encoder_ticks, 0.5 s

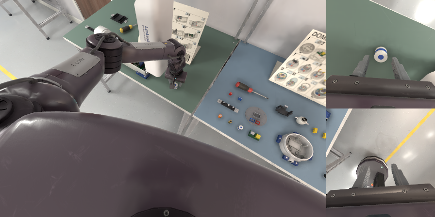R joints 66 135 -102 121 -57 0 -47, 109 -540 1054, -1 0 -100, -87 -50 0, 50. L joints 67 15 -98 51 -56 -15 125, 589 115 896, 17 0 -99, -1 100 0, 52. Torso joints 919. Base. Head 20 66. Camera 110 18 1606, 38 14 -91, 34 -94 0
2804,3588,883,3420,1402,2050,1517,50,2805,2218,931,2632,1407,1881,3470,52,919,0,0,2048,2275,2798

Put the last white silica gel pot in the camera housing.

2804,3589,883,3420,1402,2050,1517,50,2781,2189,925,2571,1435,1892,3444,23,919,0,0,2048,2275,2798
